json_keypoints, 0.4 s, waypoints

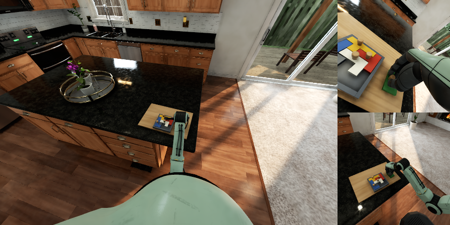R 652 82 48, 0 0 -100, 100 -5 0, 10, tips 20 40 149, 31 70 150, 8 69 151, -13 48 80. Base. Camera 106 22 779, 65 19 -74, 28 -96 0
{"arm": {"points": [652.0, 82.8, 168.3, 637.3, 83.2, 48.2, 667.6, 81.8, 48.3], "thumb": [19.7, 40.3, 149.1], "index": [31.0, 70.1, 150.2], "middle": [7.9, 69.3, 150.6], "ring": [-13.3, 48.4, 80.0]}, "base": [0.0, 0.0, 0.000]}

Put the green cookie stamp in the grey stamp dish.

{"arm": {"points": [651.9, 82.8, 168.8, 642.4, 83.0, 48.8, 662.4, 82.0, 48.9], "thumb": [20.6, 50.2, 146.0], "index": [30.8, 67.2, 149.9], "middle": [7.9, 66.1, 148.6], "ring": [-13.3, 48.4, 76.0]}, "base": [-0.1, 0.0, 0.000]}
